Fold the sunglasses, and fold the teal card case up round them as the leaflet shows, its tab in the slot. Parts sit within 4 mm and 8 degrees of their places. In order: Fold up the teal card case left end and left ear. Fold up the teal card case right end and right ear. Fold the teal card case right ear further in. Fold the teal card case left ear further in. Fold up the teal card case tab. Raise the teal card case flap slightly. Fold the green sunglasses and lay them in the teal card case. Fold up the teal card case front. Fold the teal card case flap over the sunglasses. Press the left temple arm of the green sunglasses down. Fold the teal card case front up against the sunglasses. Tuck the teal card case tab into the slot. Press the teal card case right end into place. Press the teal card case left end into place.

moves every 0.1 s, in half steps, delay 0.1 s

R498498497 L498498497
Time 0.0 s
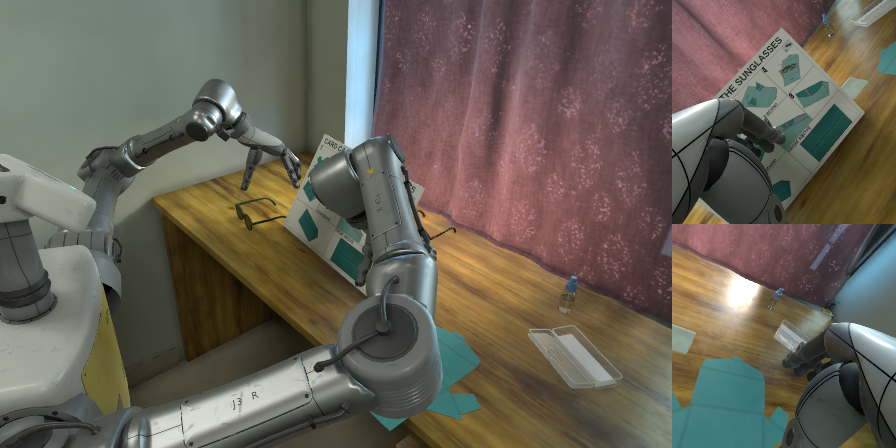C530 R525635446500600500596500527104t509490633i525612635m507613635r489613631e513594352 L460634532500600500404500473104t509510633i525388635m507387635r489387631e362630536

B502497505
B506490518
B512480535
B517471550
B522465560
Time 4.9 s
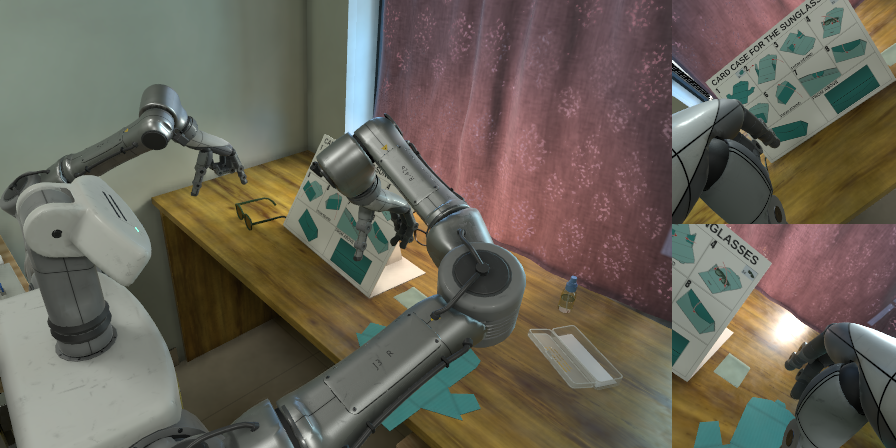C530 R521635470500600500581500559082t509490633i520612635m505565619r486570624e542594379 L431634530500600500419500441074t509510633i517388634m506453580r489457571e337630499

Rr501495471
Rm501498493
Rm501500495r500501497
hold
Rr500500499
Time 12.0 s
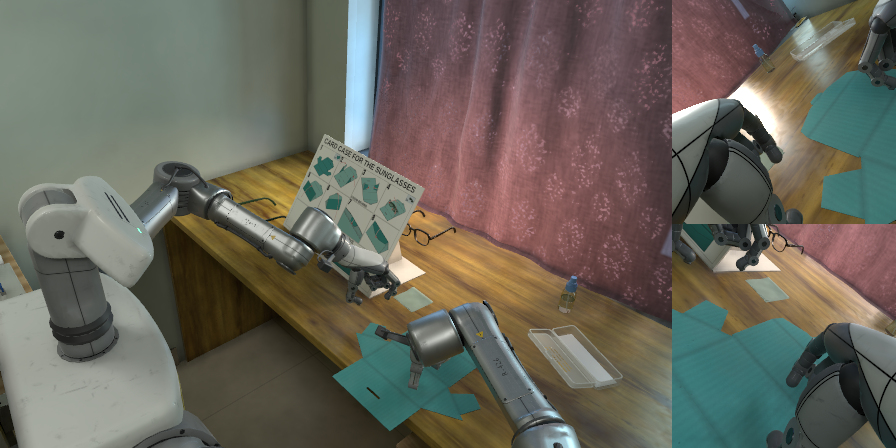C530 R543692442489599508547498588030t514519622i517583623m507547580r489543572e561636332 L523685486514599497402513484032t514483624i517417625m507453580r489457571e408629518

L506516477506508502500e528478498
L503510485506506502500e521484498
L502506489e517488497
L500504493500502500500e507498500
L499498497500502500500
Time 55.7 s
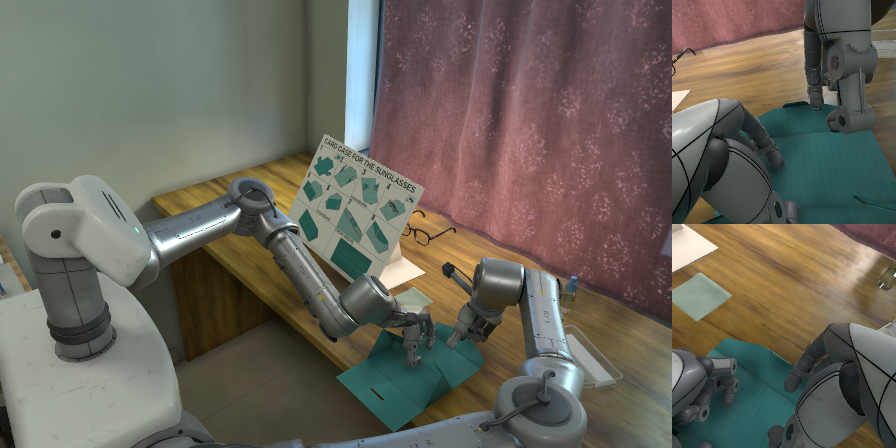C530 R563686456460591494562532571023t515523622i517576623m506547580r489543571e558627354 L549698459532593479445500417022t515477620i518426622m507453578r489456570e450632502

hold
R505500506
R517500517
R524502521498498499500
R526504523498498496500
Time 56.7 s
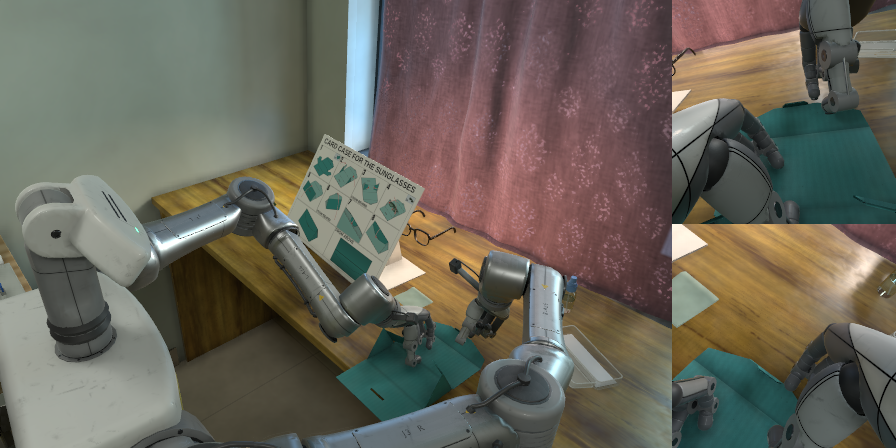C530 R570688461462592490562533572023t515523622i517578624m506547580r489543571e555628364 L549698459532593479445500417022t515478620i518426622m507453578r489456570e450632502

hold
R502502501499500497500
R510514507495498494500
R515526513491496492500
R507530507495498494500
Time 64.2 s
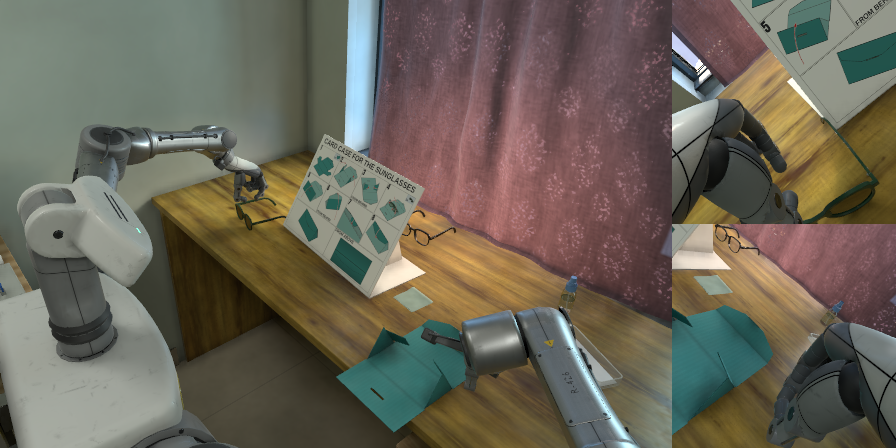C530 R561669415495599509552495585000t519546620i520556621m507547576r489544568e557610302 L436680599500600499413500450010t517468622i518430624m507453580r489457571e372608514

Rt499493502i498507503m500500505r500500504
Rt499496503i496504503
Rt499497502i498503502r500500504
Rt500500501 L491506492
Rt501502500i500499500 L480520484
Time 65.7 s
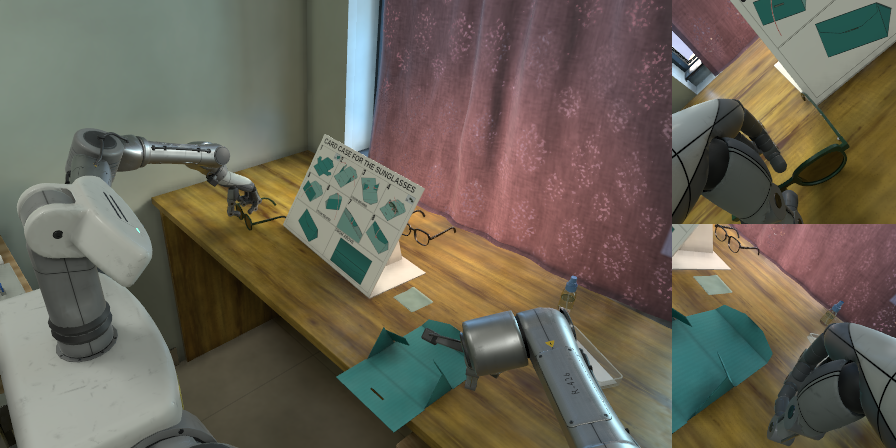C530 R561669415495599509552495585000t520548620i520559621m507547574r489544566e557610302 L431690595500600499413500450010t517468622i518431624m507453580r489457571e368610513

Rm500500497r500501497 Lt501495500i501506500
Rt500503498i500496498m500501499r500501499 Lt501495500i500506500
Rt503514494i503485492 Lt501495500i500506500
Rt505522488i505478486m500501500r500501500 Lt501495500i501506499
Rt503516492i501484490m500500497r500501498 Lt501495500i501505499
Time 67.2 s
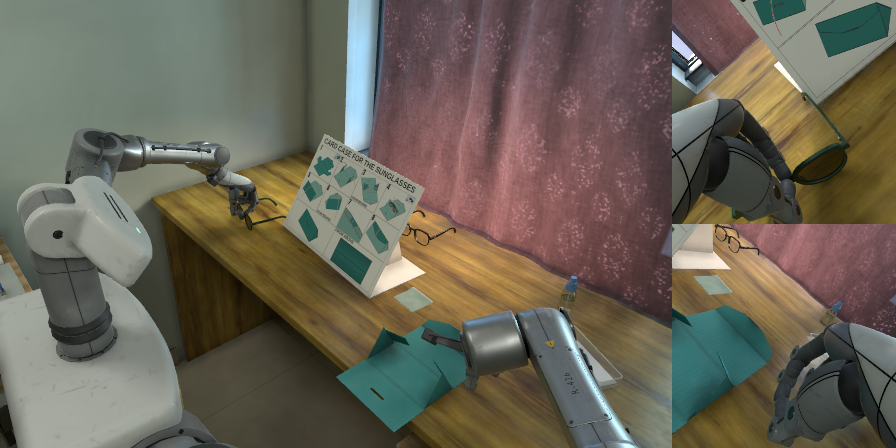C530 R561669415495599509552495585000t519548619i523557621m507548571r489545563e557610302 L431690595500600499413500450000t518458622i520442624m507453573r489456565e368610513

Rt501504498i502496498m500501497r500501497 L486480493m500499497r500499498
Rt500498501i498502501m500501497r500501498 L474474489
Rt499495502i494506502m500500498 L461474485
Rm500499502r500500502 L454470483
Rt500502499i499497499m500498505r500498504 L458464476
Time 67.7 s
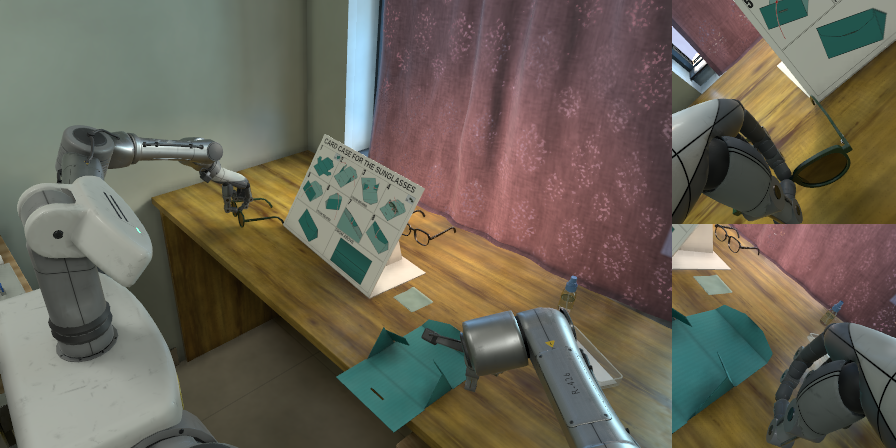C530 R561669415495599509552495585000t519545621i521560622m507549566r489547559e557610302 L425686594500600500413500450000t518458622i520442624m507452570r489455562e363607510

Rt503513494i502486492m500499505r500498504 L468452466
Rt505522489i504478486m500500502r500499502 L480436455500500500500
Rt504517491i502483489m500501498r500501498 L490442459
Rt502510495i499490494 L494468477
Rt501505498i502495498m500500497r500501497
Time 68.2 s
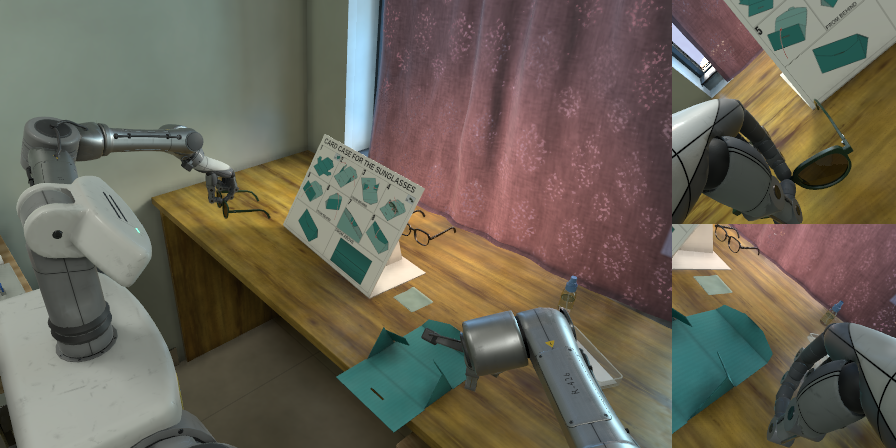C530 R561669414495599509552495585000t519547619i520557620m507548570r489545562e557610302 L418673585500600500413500450000t518458622i520442624m507452570r489455562e350600503

Rt500499501i499501501m500501497r500501497
Rt499495502i495505502r500501498
Rm500500502r500500502 L511492484500508500500
Rt500501499i500499499m500498505r500498504 L532486461500524500500
Rt502513495i502487493r500498504 L545484446500534500500
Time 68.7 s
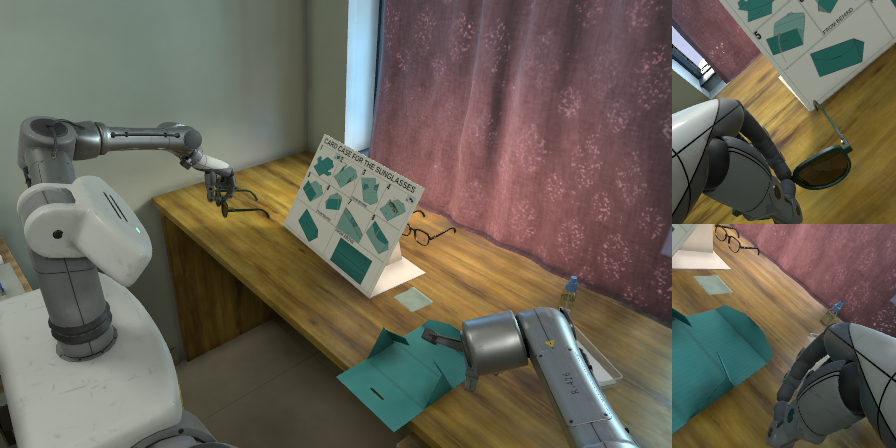C530 R561669415496599509552495585000t519543621i521561622m507549567r489547559e557610302 L419672584500600500412500452000t518458622i520442624m507452570r489455562e349600502

Rt504522489i504479486m500500502r500499502 L547482443500536500500
Rt504517491i502484489m500501498r500501498 L547482443500538500500
Rt502510495i500490494m500500497 L548482441500538500500
Rt501504498i502496498m500500497r500501497 L550482442498538499500
Rt500498501i500501501m500501497r500501497 L550482442498538499500
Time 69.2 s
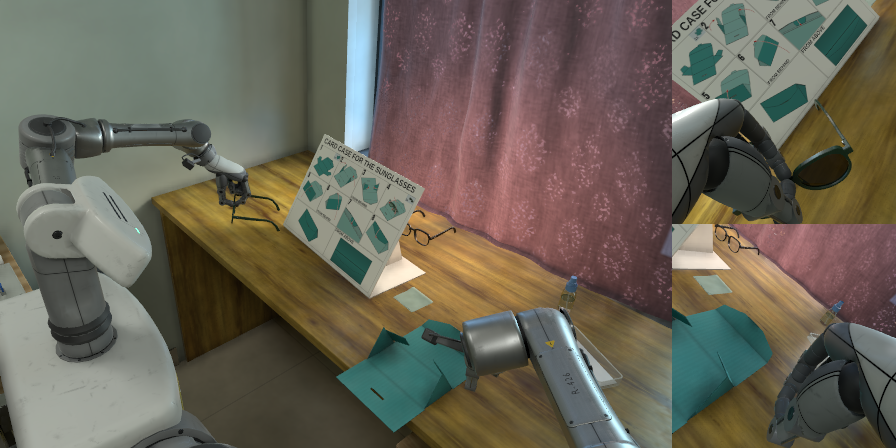C530 R561669415495599509552495585000t519547619i522557620m507548569r489546561e557610302 L431668569500600501401500483000t518458622i520442624m507452570r489455562e350599502

Rt499494502i496506502r500501498 L549482444498536499500e524496511
Rm500500502r500500502 L547482443500536500500
Rt500502499i499498499m500499505r500498505 L548482441500538500500
Rt503514495i502486493m500499505 L548484441498538499500
Rt505523490i504478487m500500502r500499502 L550484442498536499500
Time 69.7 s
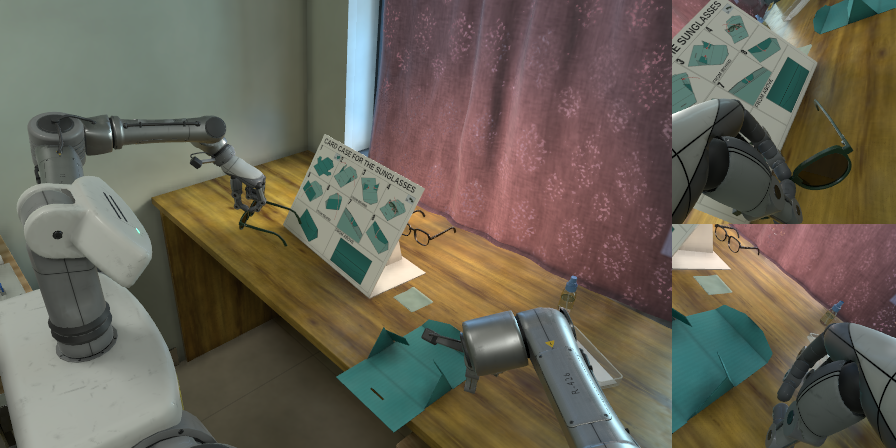C530 R561669415496599509552495585000t518542620i521561622m507548569r489546561e557610302 L444664554500600501402500518000t518458622i520442624m507452570r489455562e355599505

Rt504517492i502484490m500501497r500501498 L548484441500536500500t501495498i500504499r500499500
Rt502511495i499490494m500500497 L549486439498536499500
Rt501505498i502495497m500500497r500501497 L552488436496538499500
Rt500499500i500501500m500501497r500501497 L554492433496538499500e550502520
Rt499495502i496505502r500501498 L555494431497536498500e551500518
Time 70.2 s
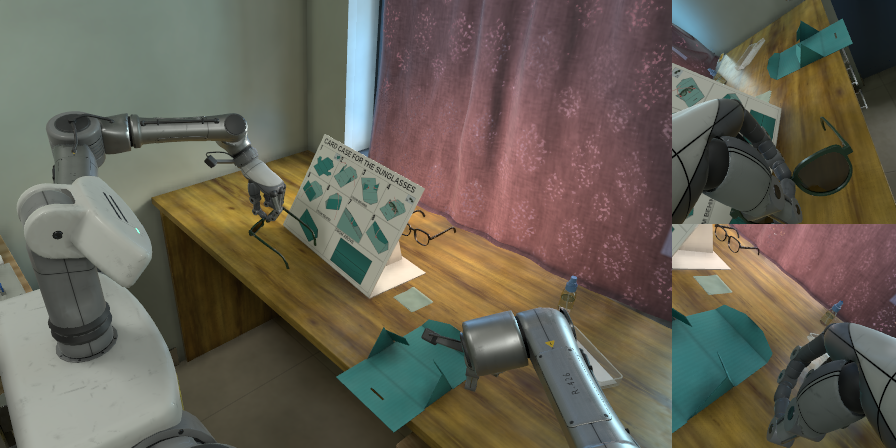C530 R561669414496599509552495585000t519547619i524557621m507548568r489546561e557610302 L458661538501600499414501551000t518457622i519441625m507452570r489454562e364600509

Ri498504502m500500502r500500501 L554494433497536498500e554502518
Rt500501499i500498499m500498505r500498504 L552494432497536498500
Rt503513494i503487492m500498505r500498505 L555494431497536498500
Rt504522489i504479486m500500502r500499502 L555494431497536498500
Rt504517492i501484490m500501498r500501498 L554494433497536498500
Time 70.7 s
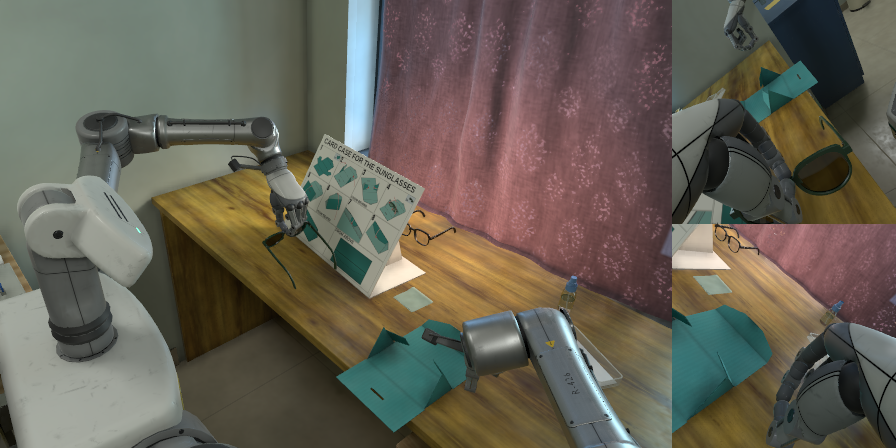C530 R561669414496599509552495585000t519546619i524557620m507547571r489545563e557610302 L472660520501600497436503577000t518457622i519441625m507452570r489454562e377600513

Rt502511496i498490495m500500497 L552496432497536498500e574506512
Rt501504498i502495498m500500497r500501497 L552496432497538498500e579504509
Rt500498501i499501501m500501497r500501497 L555494431497538498500
Rt499494502i495505502r500501498 L554494433497536498500
Rm500500502r500500502 L552496432497536498500
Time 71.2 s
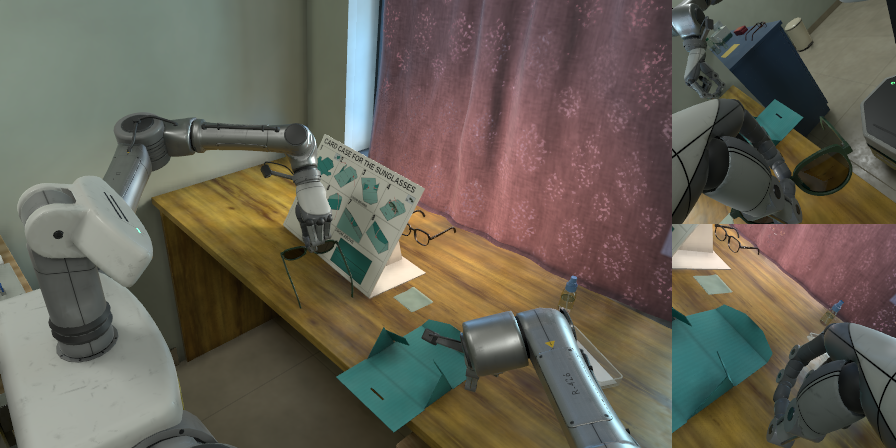C530 R561669414496599509552495585000t519546620i523557621m507548567r489547559e557610302 L487659501501600494466507594000t518457622i519441625m507452570r489454562e396602516

Rt501502499i500498499m500499505r500498505 L548498431497536498500t501496499i501505497e588510495
Rt503514494i502487492 L544500433496536499500e589510491
Rt505523489i504479486m500500502r500500501 L543500435494536501500e590514487
Rt504518492i502484490m500501497r500501498 L543502435494536501500e590518482
Rt502511495i500490494r500501497 L543502435494536501500e594520477
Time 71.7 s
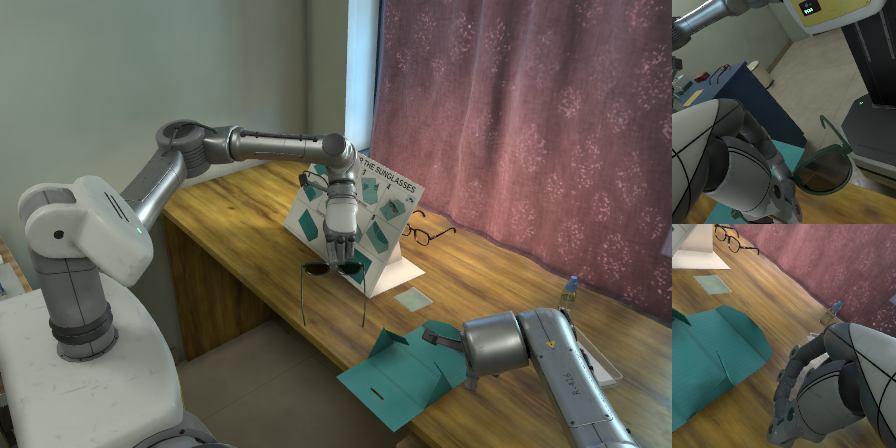C530 R561669414496599509552495585000t519547619i523556620m507548571r489545563e557610302 L500659483499599490500510599000t518457622i519442624m507452570r489454562e419605514

Rt501505498i502495498 L543502435492536502500e593520472
Rt500498501i499501501m500501497r500501497 L540502435492534502500e592514466
Rt499494502i494506502r500501498 L540502435494534501500
Rm500499502r500500502 L541502434494536501500
Rt500502499i499498499m500498505r500498505 L541502434494536501500
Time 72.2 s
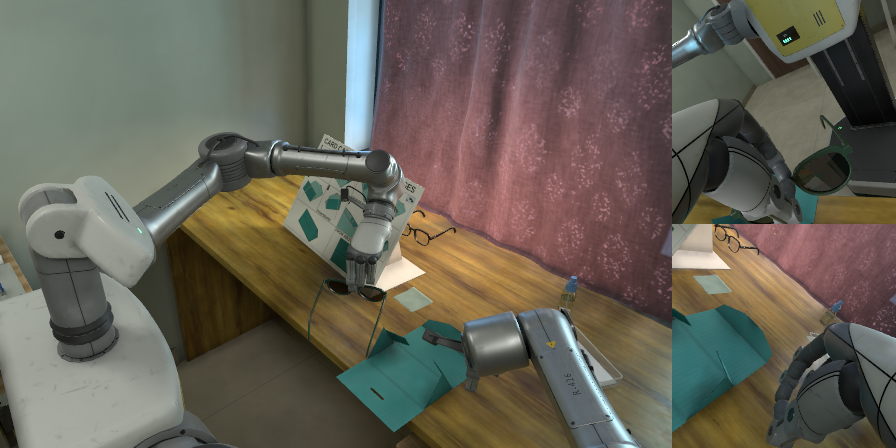C530 R561669414495599509552495585000t519544620i522559622m507550566r489547558e557610302 L511660466493599485532517593000t518457622i519442624m507452570r489454562e442609506

Rt503514495i502486493m500498505 L540504438494536501500
Rt505523489i504479486m500500502r500499501 L538508441494536501500e586518435
Rt504518491i500484489m500501498r500501498 L536518445494534501500e581520432
Rt502511494i497490494m500500497r500501497 L534528451497528501500e570522434
Rt501505498i502495497m500500497r500501497 L533540460497520501500
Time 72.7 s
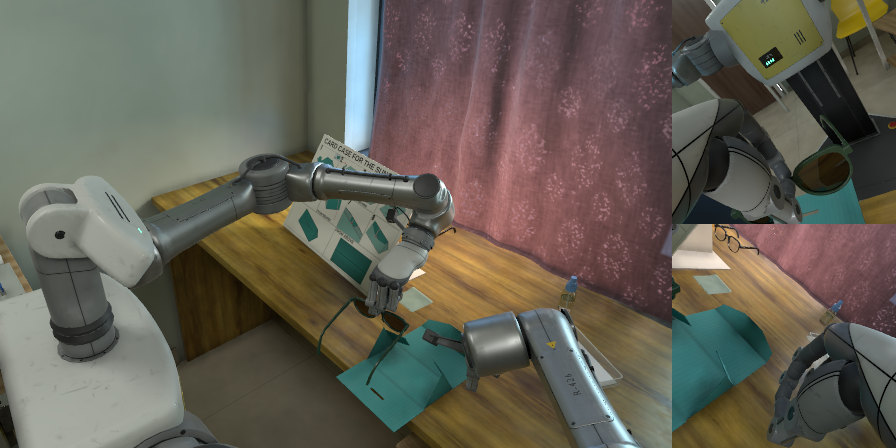C530 R561669414495599509552495585000t519547619i521557621m507548570r489545562e557610302 L522663449486597482561523576000t518457622i519442624m507452570r489454562e464614491

Rt500499500i499501500m500501497r500501497 L530554470498514499500
Rt499495502i496505502 L528564478500510500500
Rm500500502r500500502 L525568481500508500500
Rt500501499i500498499m500499505r500498505 L519554484500506500500e532532454
Rt503513495i502487493m500499505 L507526493
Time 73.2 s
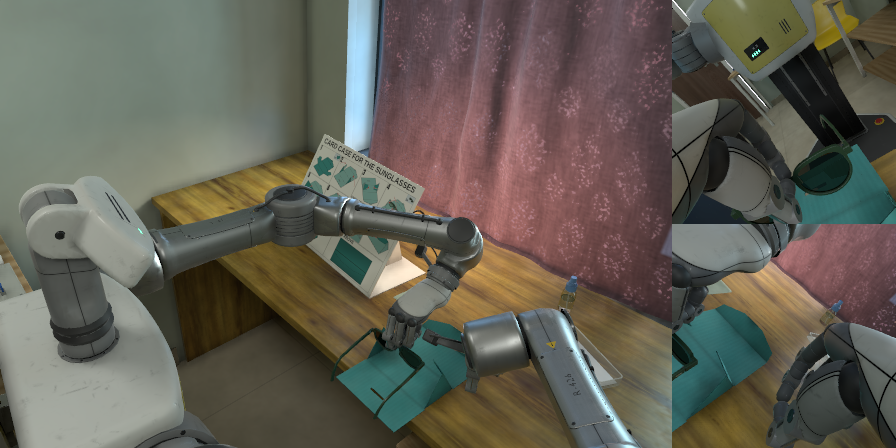C530 R561669414495599509552495585000t519543621i521561622m507549567r489547559e557610302 L531678441482597483570525567000t518457622i519442624m507452570r489454562e477624476

Rt505522489i504479486m500500502
Rt504517492i501484490m500501497r500501498
Rt502511495i499490494m500500497
Rt501505498i502495498m500500497r500501497
Rt500499501i499501501m500501497r500501497
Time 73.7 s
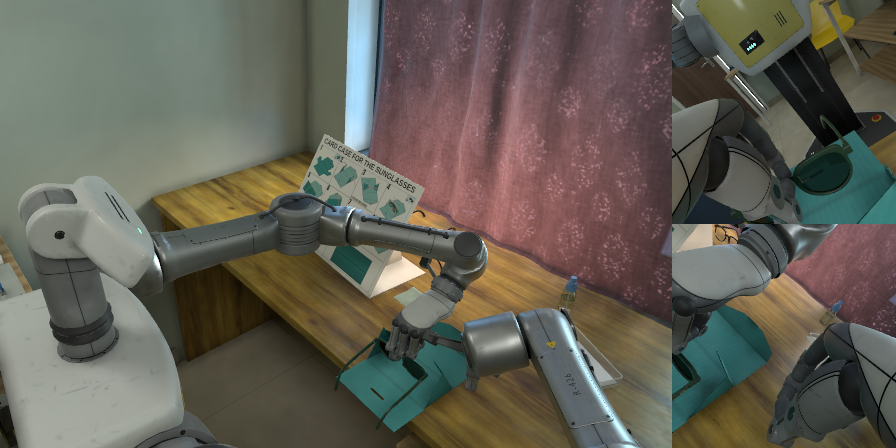C530 R561669414495599509552495585000t519547619i523557621m507549569r489546561e557610302 L532681440482597483571525566000t518457622i519442624m507452570r489454562e479625474

Rt499495502i495506502r500501498 L494498501
Rt499495501m500500502r500500502 L493498503
Rt500501499i500499499m500498505r500498504
Rt503513495i502487493m500498505r500498504
Rt505522489i504479486m500499502r500500502
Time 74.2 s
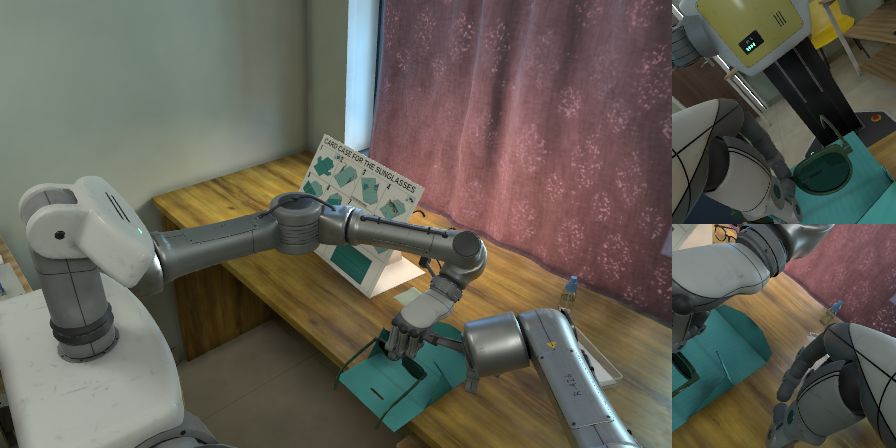C530 R561669414495599509552495585000t519543621i521561622m507548569r489546561e557610302 L532681440482597483571524566000t518457622i519442624m507452570r489454562e478625474

Ri501482488m500501499r500501499
Rt503513494i500488493m500500497r500501497 L496502499
Rt501506498i503493497m500500497 L491516496
Rt500501500i502499500m500501497r500501497 L486528493
Rt499495502i501505502m500501497 L486528493
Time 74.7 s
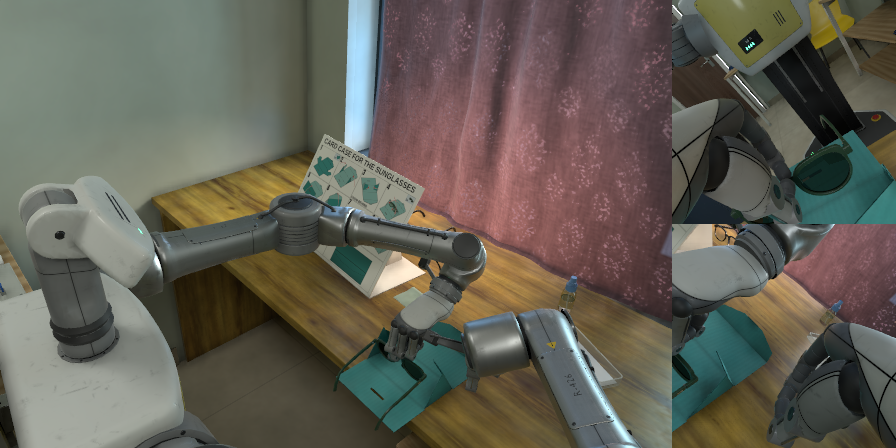C530 R561669414495599509552495585000t519546619i520557620m507548568r489546560e557610302 L532683440482597483571525566000t518457622i519442624m507452570r489454562e478626475

Rt499495502m500501500r500500501 L489520495
Rt499496501m500499503r500499503 L492516497
Rt502509496i501491495m500499505r500498504 L497512501
Rt504520491i503481489r500499503 L504504505
Rt504522489i503480487m500500501r500500501 L507500507
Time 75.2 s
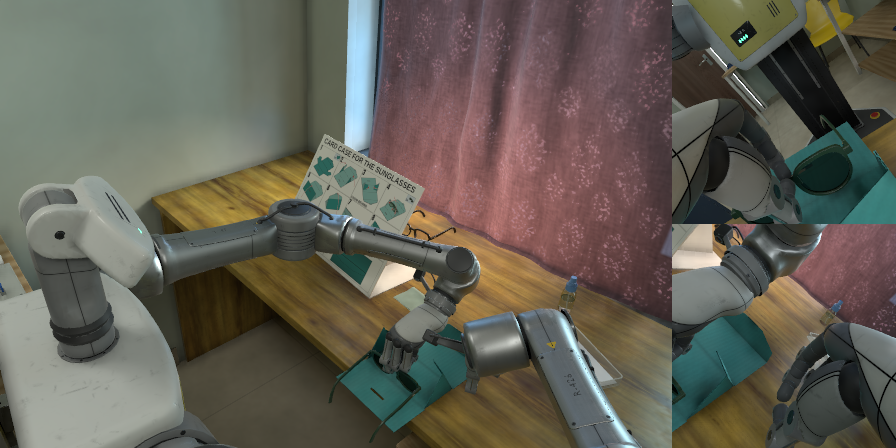C530 R561669414495599509552495585000t519544620i522559621m507548569r489546562e557610302 L530689439482597483571525566000t518457622i519442624m507452570r489454562e477630476

Rt503516492i503485491m500500497r500501497 L509498508
Rt502510495i503491495r500501497 L509500511
Rt501504498i502497499m500500497r500501497 L511500512
Rt500498501i499503502m500501497r500501498 L510502510
Rt499495502i495506503m500501498 L505500506
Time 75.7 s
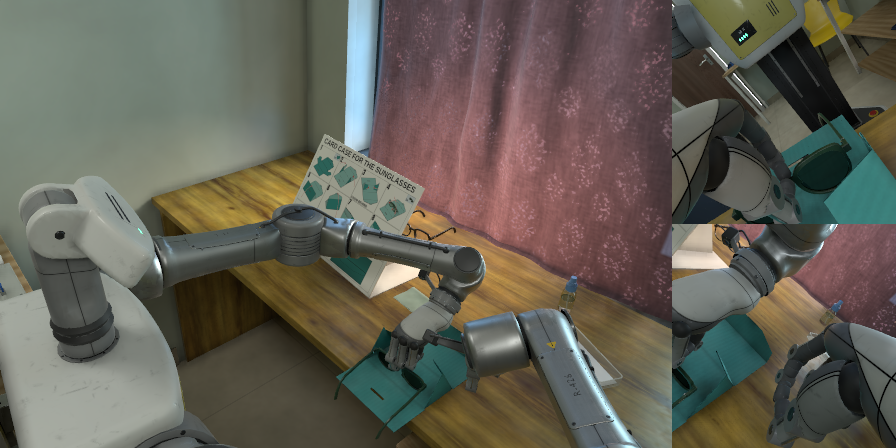C530 R561669414495599509552495585000t519546619i525556620m507548568r489546560e557610302 L533689441482597483571525566000t518457622i519442624m507452570r489454562e479631472

Rm500500502r500499502 L499500502
Rt501503499i500497499m500499505r500498504
Rt503515494i502486492m500499505r500499504
Rt505523489i504478486m500500502r500500502
Rt504517491i502484489m500501498r500501498
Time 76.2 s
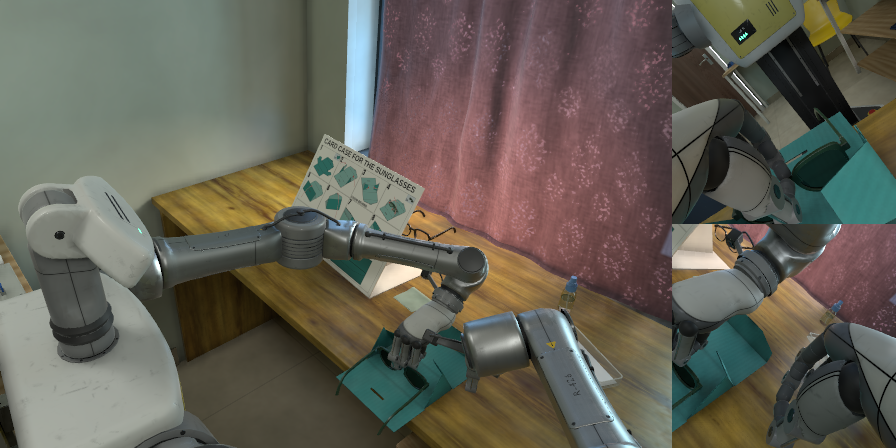C530 R561669414495599509552495585000t519546620i523557621m507548570r489545562e557610302 L534690442482597483571525566000t518457622i519442624m507452570r489454562e480631470

Rt502510495i500490494m500500497 L499500502
Rt501505498i502495498m500500497r500501497 L504500505
Rt499498501i498501501m500501497r500501498 L507500507
Rt499495502i494506502r500501498 L506500509
Rm500500502r500499501 L506504509e518492466
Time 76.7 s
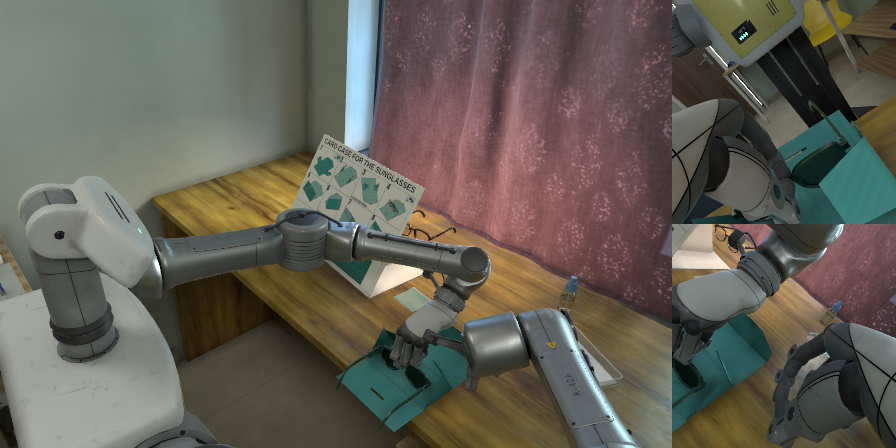C530 R561669414495599509552495585000t519546620i523557621m507548567r489547559e557610302 L536690443482597483571525566000t518457622i519442624m507452570r489454562e481632468

Rt500501500i500500499m500499505r500498504 L507506507e522488457
Rt502512495i502488494m500499505r500498505 L505502506e521490459
Rt505521490i504480488m500500502r500500502 L501502503
Rt504518491m500500498r500501498 L496500502501502498500
Rt503512494i501488493m500500497
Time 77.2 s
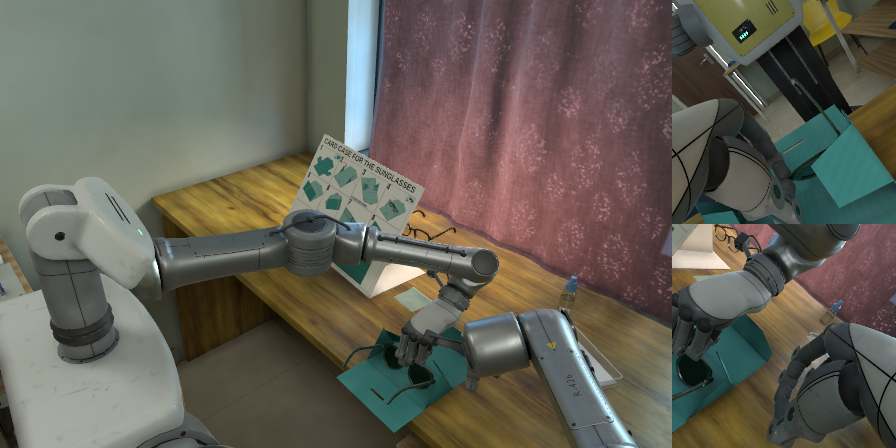C530 R561669414495599509552495585000t519546620i522557621m507548571r489545563e557610302 L538691445482597483571525566000t518458622i519442623m507452570r489454562e485629462

Rt501505498i502495498m500500497r500501497
Rt500499501i501501501m500501497r500501497 L496500499501500498500
Rt499495502i501505502r500501498 L499504502502500497500
Rm500500501r500500501 L501508503505500493500
Rt500500499i500500499m500499504r500498504 L498512499507500493500
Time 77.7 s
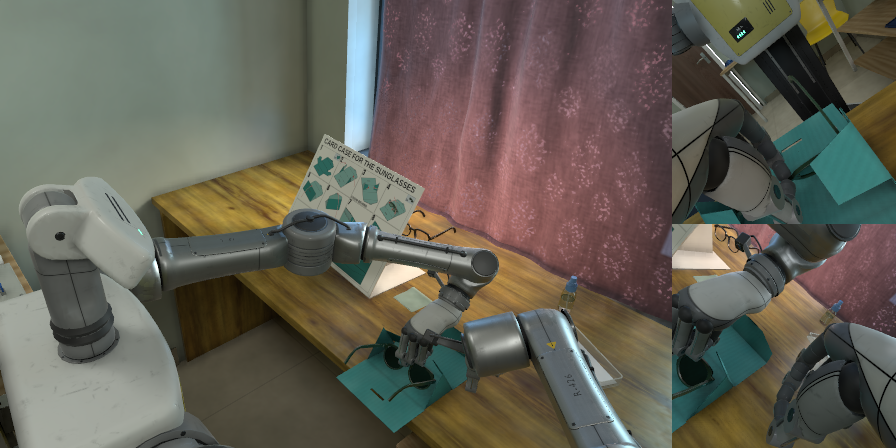C530 R561669414495599509552495585000t519544620i521559622m507549566r489547559e557610302 L539691445483597484572523566000t518458622i519442623m507452570r489454562e485629462

Rt503512495i502488494m500499505r500498505 L496514499507500493500
Rt505521490i504480488m500500502r500499502 L494512498506500492500
Rm500501498r500501499 L492510497506498492500
Rt502511495i500489494r500501497 L492510497506498492500
Rt501505498i502495498m500500497 L494510498505500493500t500497499i500502500
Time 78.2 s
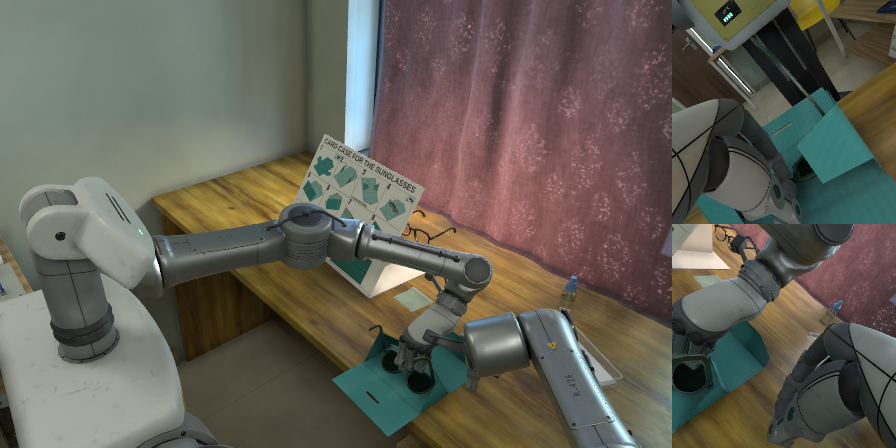C530 R561669414495599509552495585000t519547619i520557620m507548570r489546562e557610302 L539695445489599490573514567000t518458623i519443623m507452569r489454562e482628467

Rt500499501i501501501m500501497r500501497 Lt500499500i500501500
Rt499495502i498505502 Lt500500499i500499500
Rt499495502m500500502r500500501 Lt500500499
Rt500499500i499500500m500498505r500498504 Lt500501500i500498500
Rt502512495i502488494m500498505r500498505 Lt500503500i500497500m500500502r500501502
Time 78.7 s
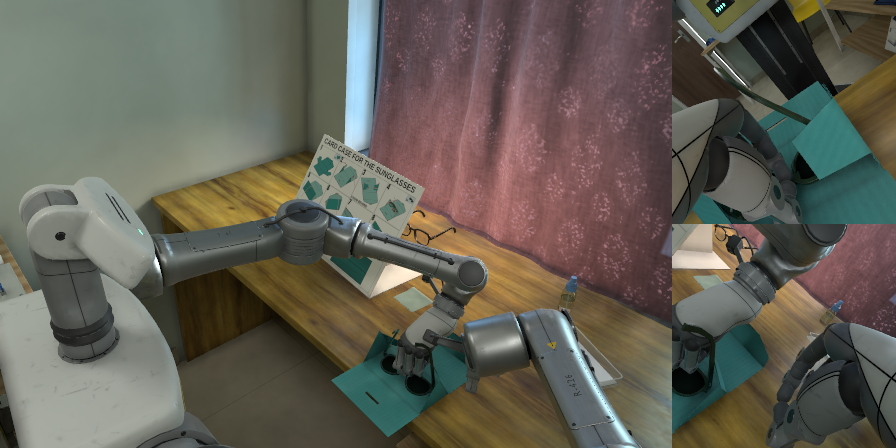C530 R561669414495599509552495585000t518542621i521561622m507549567r489547559e557610302 L539696445492599493573511567000t518459622i519442623m507452569r489454562e481628469

Rt504522489i504480487m500499502r500499502 Lt499504500i499495500m500501505r500502505
Rt504520490i503482488m500500499r500501499 Lm500500505r500501506
Rt503513494i502487492m500500497r500501497 Lm500500503r500501505
Rt502507497i503493496 Li500499501m500500502r500501504
Rt500502499i501499499m500501497r500501497 Lm500500502
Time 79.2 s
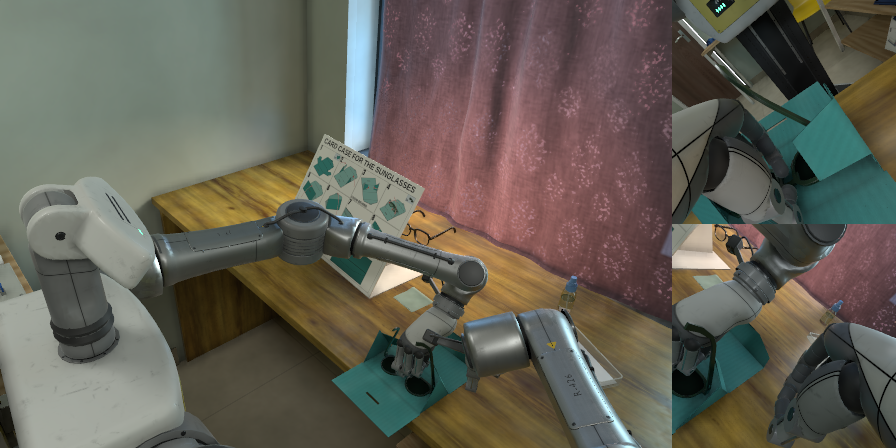C530 R561669414495599509552495585000t519546619i520556620m507548569r489546561e557610302 L539696445492599492573511567002t517463623i519436623m507452575r489456568e481628469

Rt499496502i500505502m500501497 Lm500500502
Rt499494502i498506502m500501499r500501500 Lm500500502
Ri499504502m500500503r500499503 Lm499500502
Rt501506498i501493497m500499505r500498505 Lm499500502
Rt504518492i503482490r500499503 Lm500500502
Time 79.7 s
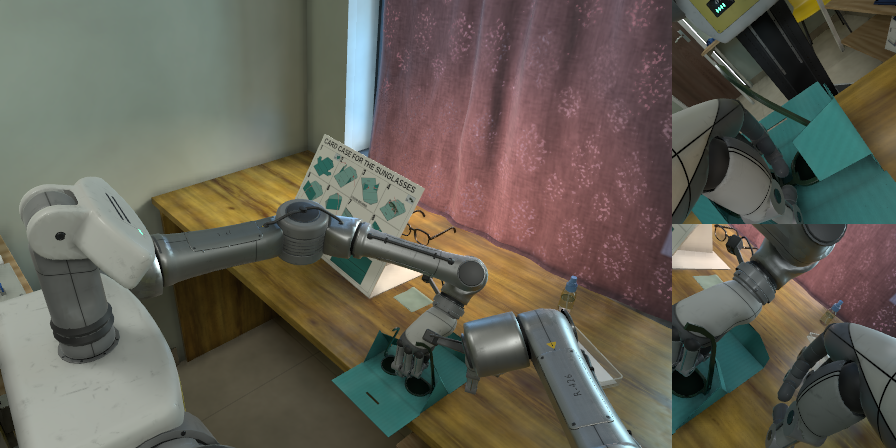C530 R561669414495599509552495585000t518541621i520562622m507549567r489547560e557610302 L539696445492599492573511567003t517463623i519436624m507453578r489457571e481628469

Rt505523489i504479487m500500501r500500501 Lm500500502
Rt503517492i504485491m500501497r500501497
Rt502510495i503491495m500500497
Rt501504498i502497499m500500497r500501497 L496488502
Rt500498501i499503502m500501497r500501498 L495470507
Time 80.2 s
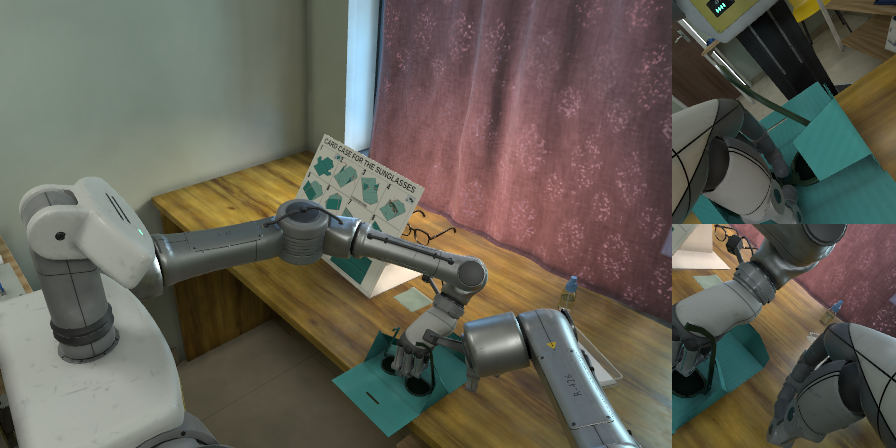C530 R561669414495599509552495585000t519546619i522556620m507548568r489546561e557610302 L539696445492599492573511567003t517463623i519436624m507453580r489457571e481628469

Rt499495502i495507503m500501498e502506504 L501454513504500498500e501472498
Rm500500502r500499502 L511450520507502493500e505464489
Rt500501500i499498500m500499505r500498504e501498506 L520444521510502490500t500499500
Rt503513494i502487493m500499505r500498504 L524436519510500490500
Rt505522489i504479487r500500502 L520424516507498493500t500498500i500502500
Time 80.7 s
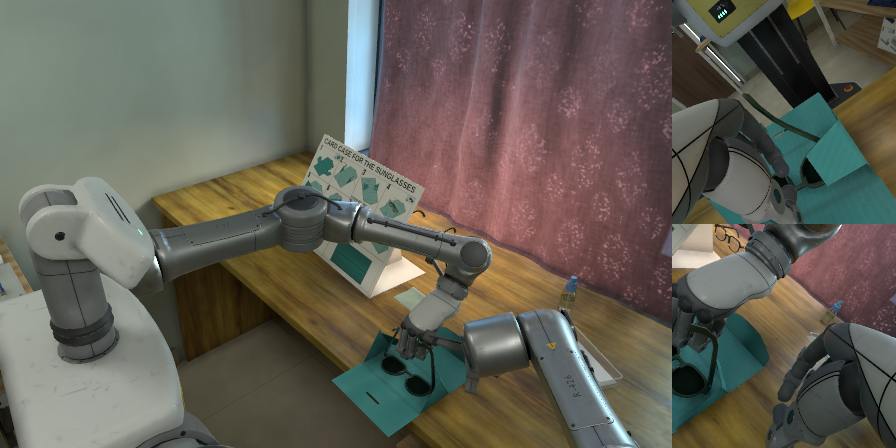C530 R561669414495599509552495585000t518542621i520561622m507548568r489546561e557610302 L541686449496600497574505567002t517463623i519436624m507453580r489457571e481619470

Rt504518491m500500498r500501498 L510416510504492498500
Rt502511495i501489493 L494416501500476500500t500497500i500504500
Rt501505498i502495497m500500497r500501497 L477422494496454502500t500496499i500504498e461450549
Rt500499501i501501501m500501497r500501497 L473440493493452503500t500499500i500502499e459468556
Rt499495502i500505502r500501498 L483470496496474502500t500499500e475516536
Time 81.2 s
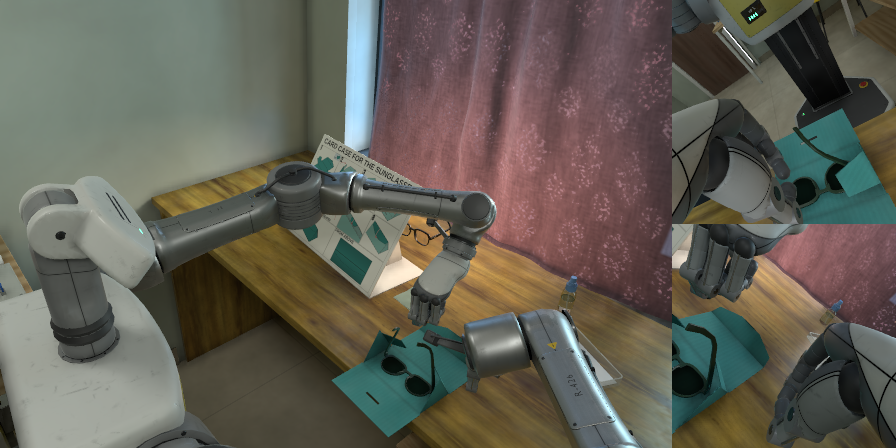C530 R561669414495599509552495585000t519546619i520557620m507548568r489546560e557610302 L543665451499600499561501580000t518459622i519439624m507453580r489457571e477607474

Rm500500501r500500501 L494494498497492501500e497550518
Rt500501500i500499500m500499504r500498504 Le504558508
Rt502512495i502488494m500499505r500498505 Le505562503
Rt504521489i504480487m500500502r500499502 Le509562497
Rt504518491i503483489m500501498r500501498 L493498500500498500500t500499500e508556496
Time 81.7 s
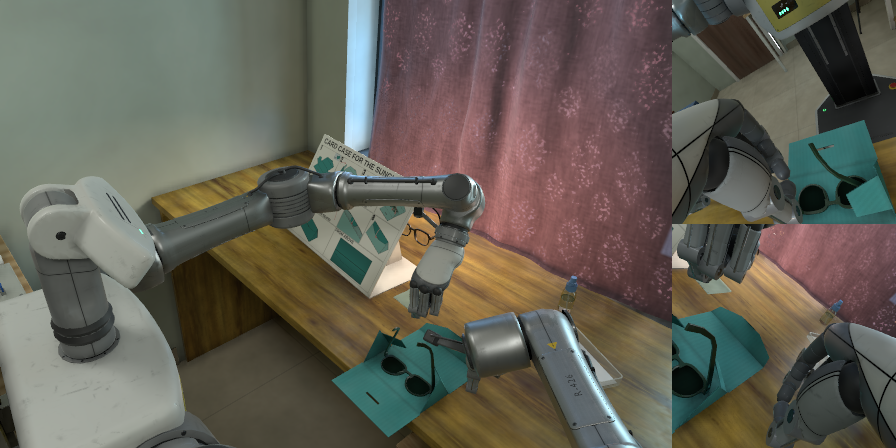C530 R561669414495599509552495585000t519545620i521557621m507548570r489545562e557610302 L542661450498600497551503586000t518458622i519439624m507453580r489457571e473616481

Rt502511495i501489494m500500497 L484488501499478502500t501496500i501504500e484530523
Rt501505498i502496498m500500497r500501497 L469472506499452502500t501496500e448506561
Rt500499501i501501501m500501497r500501497 L458474515497438501500i500505500e424504581
Rt499495502i499505502r500501498 L456482521497434501500t500495498i500505498
Rm500500502r500500502 L457490524497434501500i500504498m500500496r500500497e410520574
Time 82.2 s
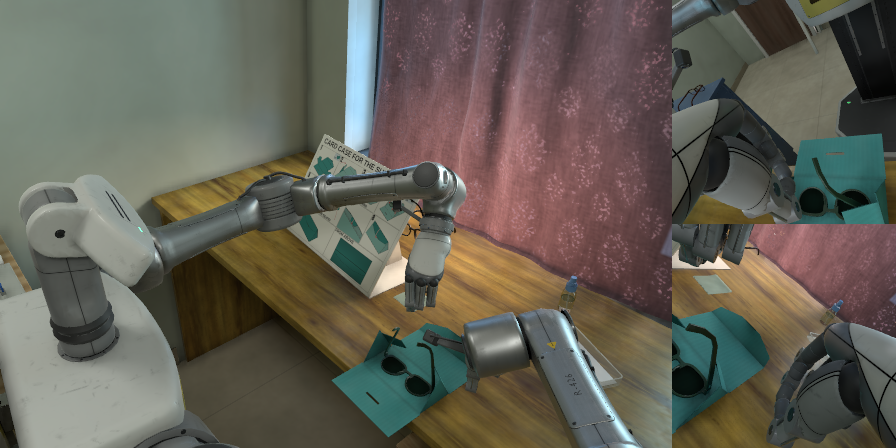C530 R561669414495599509552495585000t519546619i522558621m507549567r489547559e557610302 L537657451499600497524504597000t519456623i520442624m507453580r489457571e464623492

Rt500499500i500501500m500499505r500499504 L457494526498434499500
Rt502511495i502489494m500499505r500498505 L456496528498434499500r500500497
Rt504521490i503480488r500499502 L456496528498434499500m500500497r500499498
Rt504519491i502483489m500500499r500500499 L456498528498434499500t501497499i501502498r500499498
Rt502511495i501489493m500500497r500501497 L459500528498434499500
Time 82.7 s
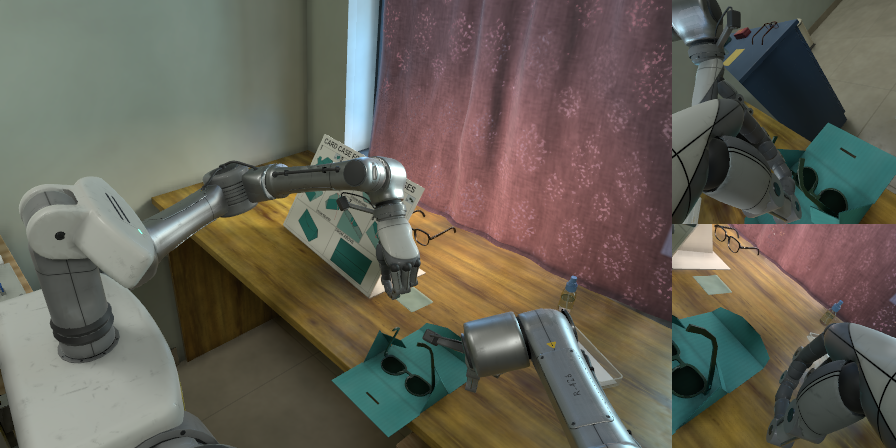C530 R561669414495599509552495585000t519546619i522557620m507548571r489545563e557610301 L526656459502600496463504593000t519455622i519443624m507453575r489457567e438625510

Rt501505498i502495497 L464502524498434499500r500499499
Rt500500501i501501501m500500497r500501497 L471506521499434502500
Rt499495503i500505503m500501497 L479510517499434502500
Rt499495502i499505502m500501500r500500501 L485512514500434500500
Rt500498500i500501500m500499504r500499504 L489516512500434500500
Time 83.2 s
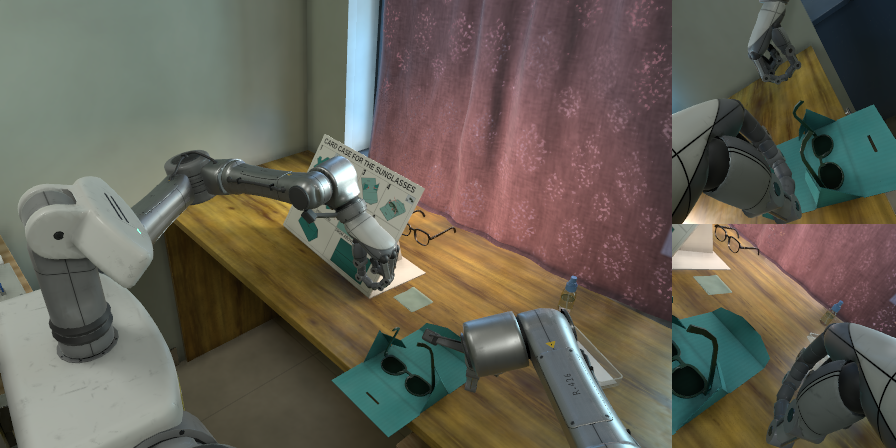C530 R561669414495599509552495585000t519544620i521559622m507548567r489547559e557610302 L518657465503600497416504554000t519455622i520442623m507453574r489455565e417622516

Rt502511495i502489494m500499505r500499505 L493518510500434500500
Rt504521490i504480488r500499502 L497520508501434498500i500502499
Rt504520490i503482488m500500499r500500499 L502520504501434498500
Rt503514493i503487492m500500497r500501497 L509530497494436498500
Rt502508497i503492496 L517542490488438496500t500498499
